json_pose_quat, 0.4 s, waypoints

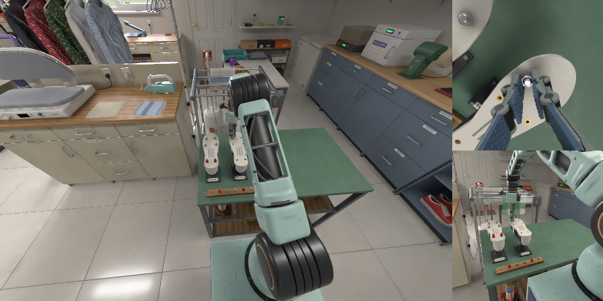R 668 24 174, 0 0 -100, 88 -47 0, 13. Base. Camera -1 127 782, 67 -6 -74, -9 -100 0
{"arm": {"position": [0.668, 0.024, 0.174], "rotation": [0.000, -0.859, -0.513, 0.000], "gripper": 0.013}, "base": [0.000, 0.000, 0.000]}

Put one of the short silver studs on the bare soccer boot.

{"arm": {"position": [0.669, 0.024, 0.176], "rotation": [0.000, -0.997, -0.081, 0.000], "gripper": 0.000}}
